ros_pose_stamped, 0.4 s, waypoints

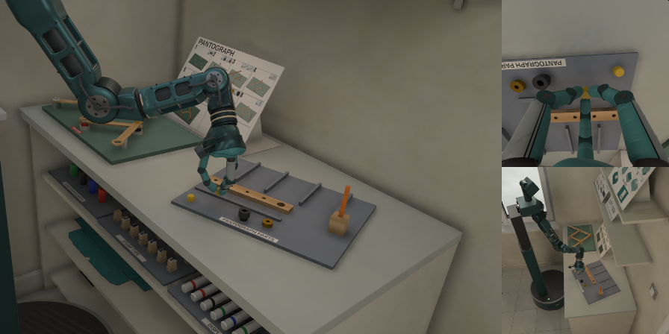R 275 -422 841, 0 0 -100, 56 83 0, 12, tips 0 -13 152, 12 7 152, -13 7 152. Base. Camera -629 -916 1393, 82 38 -43, 47 -88 12
pose: {position: {x: 0.2753, y: -0.4218, z: 0.8405}, orientation: {x: -0.295, y: -0.955, z: 0.000, w: 0.001}}
gripper: {position: 0.0115}
thumb: {thumb_x: 0.0000, thumb_y: -0.0134, thumb_z: 0.1519}
index: {index_x: 0.0122, index_y: 0.0071, index_z: 0.1519}
middle: {middle_x: -0.0127, middle_y: 0.0074, middle_z: 0.1522}
base: {forward: 0.0000, left: 0.0000, turn_left: 0.000}

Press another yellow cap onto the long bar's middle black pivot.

pose: {position: {x: 0.3363, y: -0.2888, z: 0.8670}, orientation: {x: -0.148, y: -0.989, z: -0.002, w: 0.000}}
gripper: {position: 0.0000}
thumb: {thumb_x: 0.0000, thumb_y: -0.0040, thumb_z: 0.1471}
index: {index_x: -0.0002, index_y: -0.0003, index_z: 0.1442}
middle: {middle_x: -0.0001, middle_y: -0.0002, middle_z: 0.1443}
base: {forward: -0.0001, left: 0.0000, turn_left: 0.000}
